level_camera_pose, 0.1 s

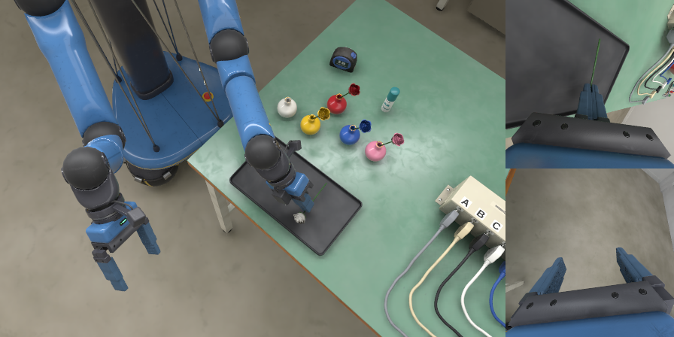R -239 871 133, 28 71 -65, -42 -52 -74, 94. L 122 1055 310, 50 82 -29, 70 -58 -43, 1. Camera 1099, -1 93 36, 100 1 0
R440718283528571435458448426094 L530764328550582471570442457001

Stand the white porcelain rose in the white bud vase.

L530755331548580465571441461000
